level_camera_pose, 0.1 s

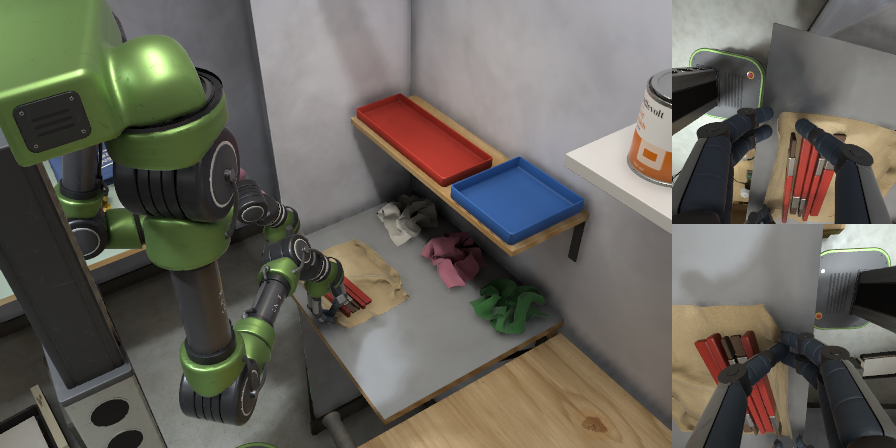R -86 1073 968, 3 100 2, -83 3 -55, 0, tips 0 -3 145, 12 5 148, -12 1 146. L -190 1068 1140, 1 100 0, 81 -1 59, 24, tips 0 21 145, 12 -20 147, -12 -20 146. Base. Camera 1997, -4 64 77, 100 7 0
R478768492503600502417503445000t500500500i500500500m500500500 L453767535501600500581499559024t500500500i500500500m500500500 B500500500

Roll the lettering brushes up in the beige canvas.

R478768492503600502417503445001t500521487i500481490m500486492 L452770534500600500580500559024
